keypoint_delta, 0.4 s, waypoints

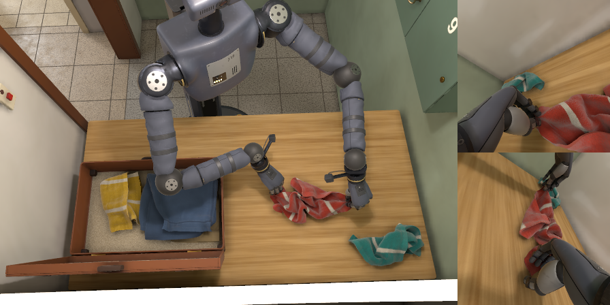R 144 1383 392, -6 100 0, 80 4 -60, 28, tips 16 25 125, 21 68 126, 4 68 126, -13 68 122, -27 71 109. L 424 1318 294, 0 100 1, -39 -1 92, 0, tips 14 -37 125, 22 -51 126, 4 -51 126, -13 -47 122, -28 -49 109. Base. Camera 1402, -2 94 35, 100 2 0

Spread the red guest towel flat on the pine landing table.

R500503500496500504503500499t500500500i500502501m500501500r499500499l500500500 L524500529496500502499501504t508453471i495527485m501515492r500500500l500500500 B500500500
